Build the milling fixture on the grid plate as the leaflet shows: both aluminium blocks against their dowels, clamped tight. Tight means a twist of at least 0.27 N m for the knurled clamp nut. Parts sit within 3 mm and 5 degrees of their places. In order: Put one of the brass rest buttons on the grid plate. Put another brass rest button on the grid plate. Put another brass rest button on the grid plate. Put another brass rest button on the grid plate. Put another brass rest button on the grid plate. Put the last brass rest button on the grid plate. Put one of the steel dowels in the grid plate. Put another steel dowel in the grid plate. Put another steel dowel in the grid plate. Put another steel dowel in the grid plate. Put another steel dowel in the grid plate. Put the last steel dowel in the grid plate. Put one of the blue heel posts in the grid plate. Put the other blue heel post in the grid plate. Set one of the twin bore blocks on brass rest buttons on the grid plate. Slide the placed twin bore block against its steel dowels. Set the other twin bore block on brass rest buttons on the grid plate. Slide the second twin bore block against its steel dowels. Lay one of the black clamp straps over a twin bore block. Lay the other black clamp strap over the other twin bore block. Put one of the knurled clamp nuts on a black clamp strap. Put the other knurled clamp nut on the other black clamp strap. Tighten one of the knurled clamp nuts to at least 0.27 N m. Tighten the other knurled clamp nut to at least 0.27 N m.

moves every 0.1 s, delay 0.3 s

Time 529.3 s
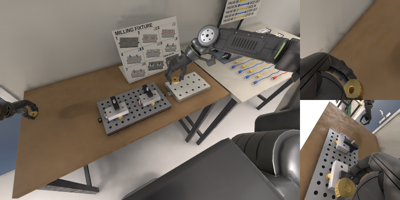C552 R528598356500600500401500489028t513519604i519560605m505559605r491536547l482535542e605546309 L367628329500600500533499406028t513481604i520442605m505440605r492466549l482467544e381550241

R466511510501490501500e464494527 L584480513501484500500e520493538
R465511509500489501500 L584481512500484500500e527492543
R466511509500490501500 L584481512500484500500e534491548
R468513508501490500500t500515497m500494499 L584481512500484500500e542490552
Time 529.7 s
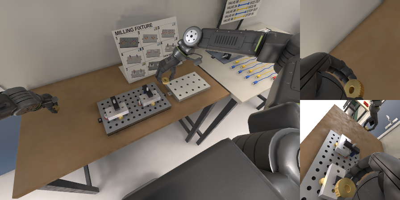C552 R517602359500600500402500478028t513519604i519560605m505559605r491536547l482535542e596544318 L394622334500600500550500413027t513481604i520442605m505440606r492465547l482466543e384547246

R471514507501491500500 L584481512500484500500e551483553
R473516506501491500500 L584482511500484499500e561476553
R476516506501492500500 L583482511500484500500e572469550
R482515504501494500500 L579486510500485500500e578470544
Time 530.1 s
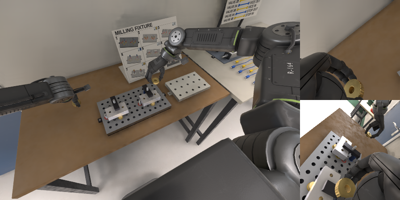C552 R506606362500600499406500467028t513519605i519560605m505559605r491536547l482535542e584543326 L421616338500600500565500424027t513481604i520442606m505440606r491465547l482465543e393544260

R490514502501496500500 L572491510500486500500e570489536
R495514499 L553504506500489500500e549510525
R497513498 L532515503e526527516
R497509498500499500500 L514517500
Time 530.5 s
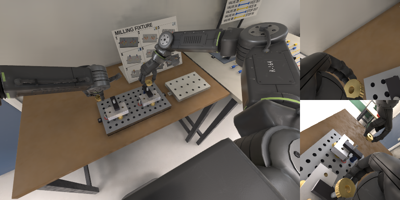C552 R499611364500600500409500459028t512519605i519560605m505559605r491536547l482535542e574545330 L447611342500600500577500436027t513481604i520442606m505440606r491465547l482465543e414535276

hold
hold
L500500498
R501499498
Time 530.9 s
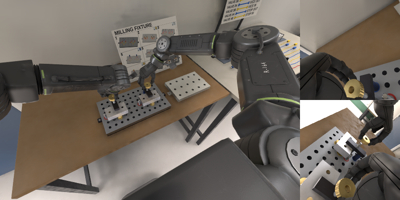C552 R498615364500600500409500458028t512519605i519560605m505559605r491536547l482535542e571547331 L458615344500600500582500443027t513481604i520442606m505440606r491465547l482465543e426539282

hold
hold
hold
R498499498 L497499498
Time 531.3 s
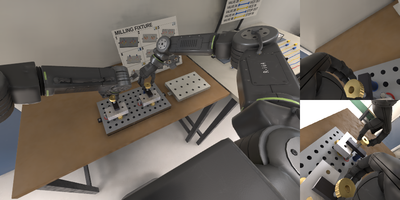C552 R498616364500600500410500457028t512519605i519560605m505559605r491536547l482535542e571548332 L458615344500600500582500443027t513481604i520442606m505440606r491465547l482465543e426540283

R498499498 L497499498500499500500
R498499498
hold
Lt499485497m500509497r500499500l500499500
hold
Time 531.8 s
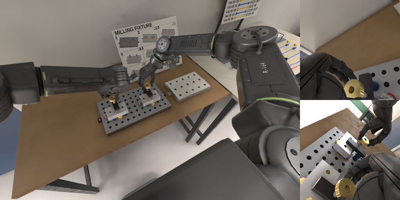C552 R498616364500600500410500457028t512519605i519560605m505559605r491536547l482535542e571548332 L457615344500600500582500443027t513481604i520442606m505440606r491465547l482465543e426540283

hold
R499499498502500500500 L500500498500500501500
R499500498504500500500 L500501498500500503500
R499501498505500500500 L500502499499500504500t502485496
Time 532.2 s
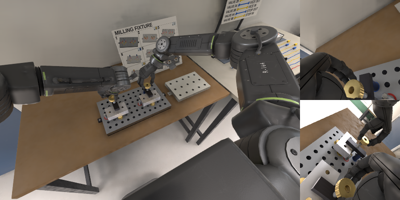C552 R498616364500600500410500457028t512519605i519560605m505559605r491536547l482535542e571548332 L457615344500600500582500443027t512481605i520442606m505440606r491464547l482465543e426540283

R499503498 L500504499
R500505499 L500505499
R500506498 L500506498
R499507498 L500507498
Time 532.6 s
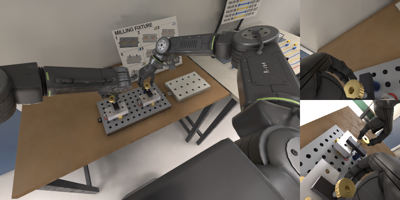C552 R497616364500600503410502457028t512519605i519560605m505559605r491536547l482535542e571547331 L457616344497600499582502443027t512481605i520442606m505440606r491464547l481465543e427541283

R499507498 L499507498
R499506499 L499506498
R499505498 L499506498
R499504498 L499505498
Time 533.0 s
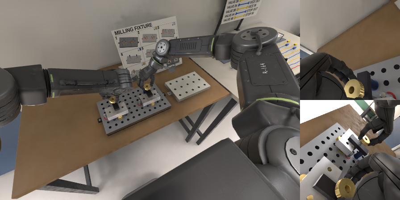C552 R497619364500600504410502457028t512519605i519560605m505559605r491536547l482535542e571548331 L457618344496600499582503443027t513481604i520442606m505441606r491464547l481465543e428542284

hold
Rt501515496i500493499m500494498 L499502498
R499502499
hold
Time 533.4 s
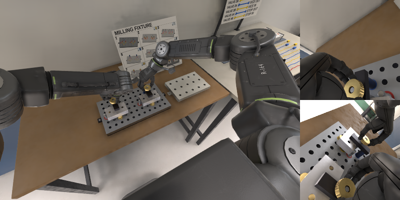C552 R497620364500600504410502457028t512519605i519559605m505559605r491536547l482535542e571549332 L457620344496600499582503443027t514481604i520442606m505441606r491464547l481465543e428543284

R499499499 L499499499
hold
hold
L499500498
hold
hold
Lt499485497
R499501498
R499502498
hold
L499500498
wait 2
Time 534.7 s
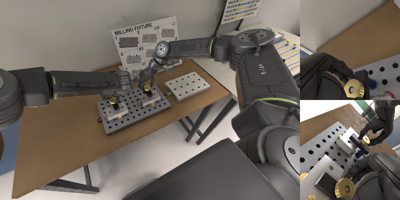C552 R497620365500600504410502457028t512518605i520559605m505558605r491536547l482535542e571550332 L457620344496600499582503443027t513481605i520442606m505441606r491464547l481465543e428544284

R499502499500519499500 L499500498500520500500
R499502499500538499500 L499500498500539500500
R500502499500553499500 L500500497500553500500e458499482
R499502499500556500500t502516496i498493499 L500500497501556500500e454508479
R500502499500553501500e501467496 L500500497501553500500
R500501498500548502500e498477498 L499500497501549500500e461514478
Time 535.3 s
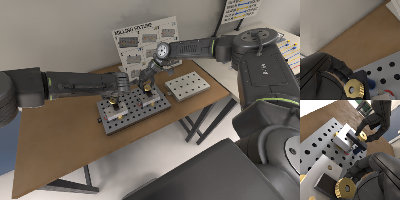C552 R497621365502600504404503472027t512519604i520559605m505558605r491536547l482535542e573548331 L457620344496600499572502431027t513481605i520442606m505441606r491464547l481465543e424542283

R500501497500543502500t503514497i499494499m500495499e504497498 L499500498501544500500t498488497i500506498
R499501498500533502500t501506499i500497499m500498499 L499500498501534500500t499495499i500503499m500504499
R499501499501521501500t500499500i501500500m500499500 Lt500501500i499500500m500501500
Rt501499500i500501500m500501500 Lt500501500i499499500m500499500
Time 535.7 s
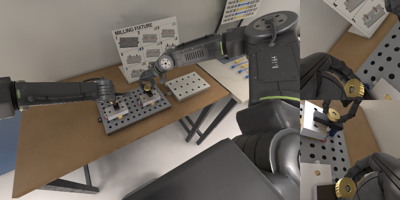C552 R498621365505600503405504531027t512519604i519560606m505559605r491536547l482535542e575539330 L458620344496600502522503402027t514481605i520441606m505440606r491464547l481465543e412544277

Rt501498500i500502500 Lt500501500i500498500m500498500
Rt501498500i499503500m500502500 Lt500502500i500498500m500498500
R500499498500500500500t501497500i500504500m500504500 Lt500504500i500496500m500496500
Rt501493500i500507500m500507500r500499503l501498502 Lt499508500i500492500m500493500r500502502l501502502
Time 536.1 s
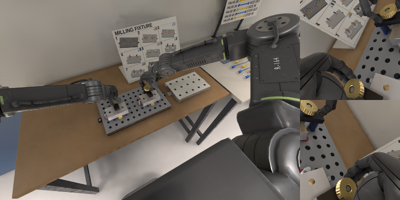C552 R498621365504600502417502556030t511517604i520560606m505560605r491536547l482535542e577540329 L458620344497600504493503400030t514482605i520440606m505439606r491464547l481465543e406545273

Rt501495500m500506500l500498504 Lt499506500m500494499r500503503l500501502
Rm500504500r500499506l500499503 Lr500501505l500501504
Rm500502500r500499504l500500505 Lr500500504l500501502
Rr500500503 Lr500500503l501502503
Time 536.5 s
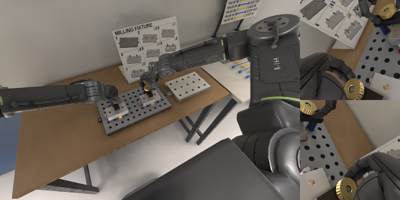C552 R498621365504600502418502557039t512513604i520565606m505564605r491535547l482534543e577541329 L458621344497600504492503400039t514487605i520435606m505434606r491465548l482465543e406545272

R499499499r500500502 Lr500501502l501501503
R490498498500500502500r500500502e494505503 L494499506498501499500r500500502
R478495498499500504500l500500501e492514505 L487499517497501497500
R471495501498500504500e487516507 L486498526497500497500r500500501l500500501
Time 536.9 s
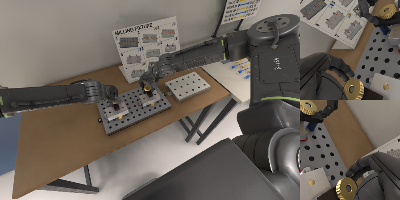C552 R498621365504600501418502557046t512510604i520569605m505568605r492534553l482533548e577541329 L458621344497600504492503400047t513490605i520431605m505431605r491466553l482467547e406546272

R471496507e483514508 L491498529r500500501
R479498514t501505500e481508508 L502498526t500496500
R488499521t499509500l501500500 L513499521500500499500t501491500
R502499522t496511500 L522499510t504489500
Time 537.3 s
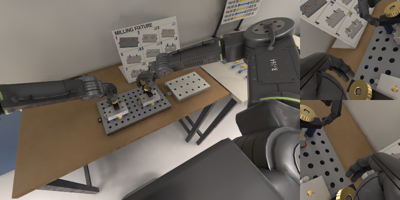C552 R493620365501600500418501557050t512505604i520569605m505568605r492534555l482533550e575543330 L455620348499600501492501400050t513494605i520431605m505431605r492466555l482467549e407545273

R514500519t492510500 L527500498t508489500
R523500509t489506500 L524500486t512493501
R527500498t489500500 L517500476t514500501
R522500486t491494500 L503500473t513508502
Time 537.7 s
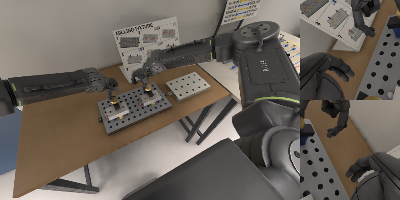C552 R488620370500600499418501557047t521509604i520569605m505568605r492534555l482533550e572545332 L457620355500600500491500400048t504492603i520431605m505431605r492466555l482468550e413546277

R512500477t495489501 L488500476t508513502
R497500474t500487501 L477500487t502514501
R485500478t504488501 L473500499t497513501
R478500488t509492501e483499507 L478500511t496509500
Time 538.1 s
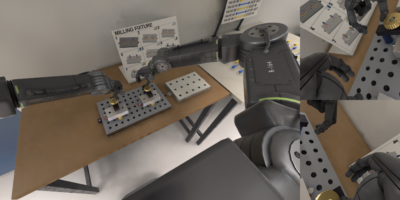C553 R493620371500600499418500557033t509523603i520569605m505568605r492534555l482533550e576545329 L462620351500600500491500400033t515477603i520431605m505431605r492466555l482468550e412546275

R475500500t512499501 L486501520t493503500
R480500511t512506501 L500501523t492496501
R488501521t507510500 L512500522t491490501
R502501523t502511500 L521500514t491483500e520502513
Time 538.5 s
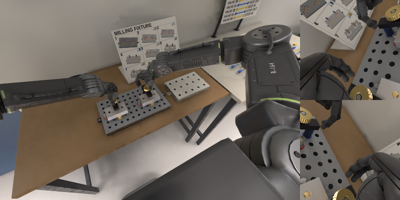C552 R492620366500600500418500557055t503501603i520569605m505568605r492534555l482533550e575546330 L455620349500600500492500400055t525499604i520431605m505431605r492466555l482468550e406546274

R515501521t498509500 L527500502t499480500e515498509
R524500510t495507500 L525500488t508482500
R527500497t493502500 L518499476t514489501
R522500485t491496501e518500493 L505500473
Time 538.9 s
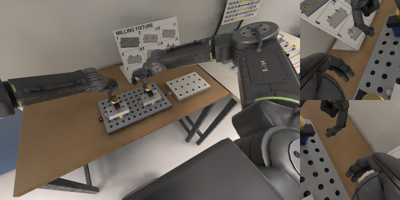C552 R488620370500600499418501557049t521506604i520569605m505568605r492534555l482533550e572545333 L457621356500600500491500400057t503501603i520431605m505431605r492466555l482468550e413547278

R513501476t490487502e512498495 L491500475t513510503
R500501473t493479503 L480501485t510518504
R488501475t500474503 L474502495t504525505
R479501484t507476502 L476502507t496528505
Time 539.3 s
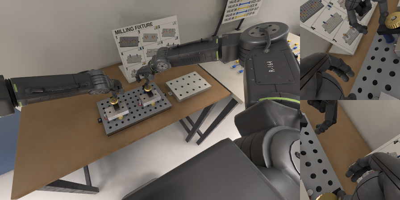C553 R493619371500600499418500557029t518527602i520569605m505568605r492534555l482533550e576545329 L462619351500600500491500400028t507471600i520431605m505431605r492466555l482468550e412544275

R474500497t513488501 L482503517t490529503
R478500510t512498501 L493504520t482524501
R487501520t509504501 L505505519t475515501
R499501523t504508501 L515505510t473502502
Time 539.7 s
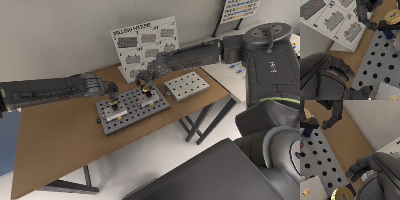C552 R491620365500600500418500557054t503502603i520569605m505568605r492534555l482533550e574545330 L455620349501600500492500400036t533480602i520431605m505431605r492466555l482468550e406545273

R512501520t498511501 L521505500t477493502
R521501512t495512501 L517505489t480486501e504498502
R525501502t488512501e519498493 L509506481t483482500e494498496
R521501492t482509501 L497507480t488481499e486497491
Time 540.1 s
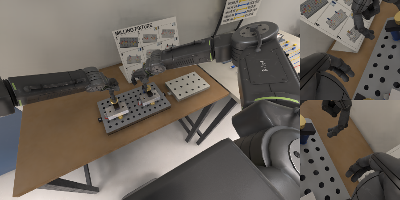C552 R488621370500600499418501557059t523497604i520569605m505568605r492534555l482533550e570546333 L458620355501600499492499400067t526511602i520431605m505431605r492466555l482468550e412546278

R514501485t477504501 L486507482t493483499
R503502483t474499502 L479507492t497487499
R491503485t475499501 L476507503t500490500
R483503493t479500500 L480507514t501493500
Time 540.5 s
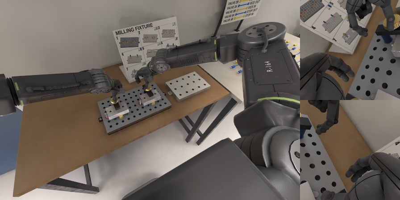C552 R493620371499600500419500558042t537514602i520569605m505568605r492534555l482533550e575545332 L462619351501600499492499400053t507497603i520431605m505431605r492466555l482468550e412545278

R479502503t479503498 L488507521t503495501
R482501514t483506498 L500508522t504496502
R490501522t486512498 L512505520t506497502
R503501524t486515498 L521501510t506500501
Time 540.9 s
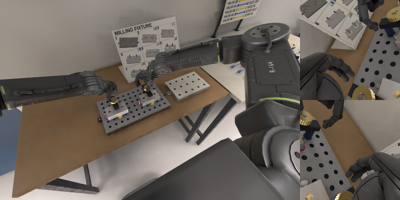C552 R491620366500600500418500558048t515508604i520569605m505568605r492534555l482533550e575546331 L455619350500600499492499400043t505487602i520431605m505431605r492466555l482468550e408544275

R516501522t482516497 L526500498t507502501e512498507
R525502511t482508497 L523500486t508504501
R526499497t502497501 L516500476t509508501
R521498483t511493502 L501500470t508512501
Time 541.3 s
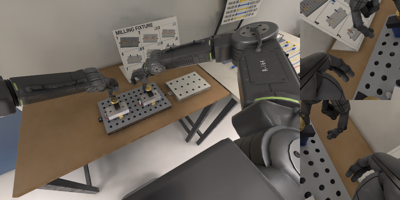C552 R487620369500600499418501558051t517505604i520569605m505568605r492534555l482533550e571546333 L456621356500600500492500400040t507483604i520431605m505431605r492466555l482468550e413547278

R512497473t512493502 L486500471t504514501e475508484
R506499474t508496501e513498494 L480501476t499513501e476509484
R505501480t507498501 L485502482t497509500e482510488
R505502489t506500501 L493501489t496502500
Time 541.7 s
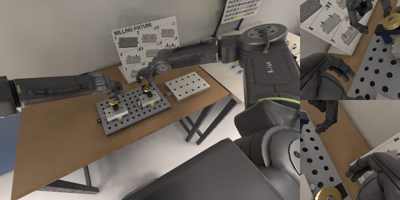C553 R494621371499600500418500557042t505514603i520569605m505568605r492534555l482533550e575546329 L461621350500600500491500400038t517482604i520431605m505431605r492466555l482468550e411545276

Rt502500500 Lt496497500
Rt500501500 Lt497495500
hold
Rt499500500
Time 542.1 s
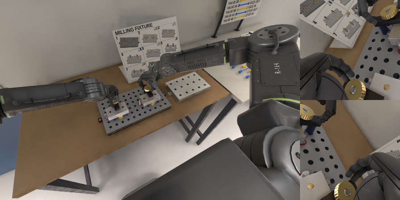C552 R497621365500600500418500557047t513509605i520569605m505568605r492534555l482533550e581546328 L458622344500600500492500400051t516495605i520431605m505431605r492466555l482468550e406548272

Rt499500500
R496499499 L497499501
R485498499 L492499511
R474498500 L488498522
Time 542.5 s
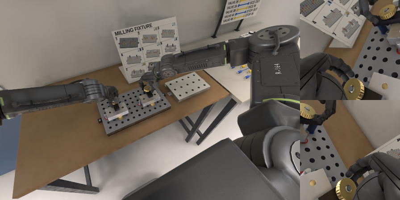C552 R498622364500600500418500557046t513510605i520569605m505568605r492534555l482533550e580546328 L457622344500600500492500400047t513490605i520431605m505431605r492466555l482468550e405548272

R469498504 L489499528
R473498511 L496499528
R483499518t500507500 L508499523t500493500
R495499523t497509500 L518499516t503490500
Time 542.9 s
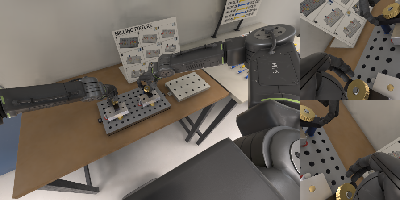C552 R494622365500600499418500557047t513509605i520569605m505568605r492534555l482533550e577546329 L455622347500600500492500400048t513491605i520431605m505431605r492466555l482468550e405548273

R509500521t494510500e494499502 L525499504t506489500e517500510
R520500515t490508500e508500497 L527499492t510491500
R526501503t489503499 L521500480t513496501
R526500492t490497499 L510500474t513505501
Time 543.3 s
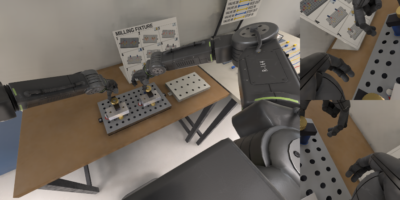C552 R488622369500600499418501557049t521506605i520569605m505568605r492534555l482533550e571546333 L456622355500600500491500400050t505494604i520431605m505431605r492466555l482468550e412550277

R517500481t493491500 L495501474t509511502
R505500475t498487501 L482501480t504514502
R490500476t503487501 L475501493t499514501
R481500483t507491501 L474501505t496511500
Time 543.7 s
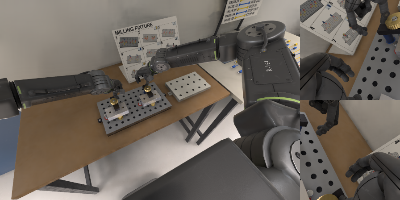C553 R493621371500600499418500557033t509523603i520569605m505568605r492534555l482533550e574545330 L462621351500600500491500400033t516477603i520431605m505431605r492466555l482468550e412547276

R476500494t511496502 L482501516t494507500
R477500506t512503502 L492501522t492499501
R484501517t510508501 L505501523t491493501
R495501523t505512500 L515501519t491485501
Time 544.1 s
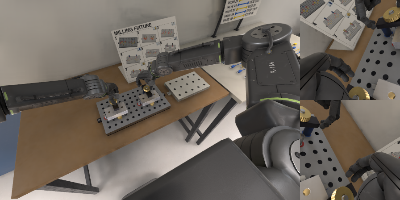C552 R493621366500600500418500557050t502506603i520569605m505568605r492534555l482533550e575546330 L457621348500600500492500400049t525493604i520431605m505431605r492466555l482468550e406547273

R509501522t500513500 L524500508t494479500e517499510
R519500516t496510500e508498497 L527500495t503479500
R526500503t494505500e516498494 L522499481t510484500
R526500491t492499500e518497493 L512500474t514493501
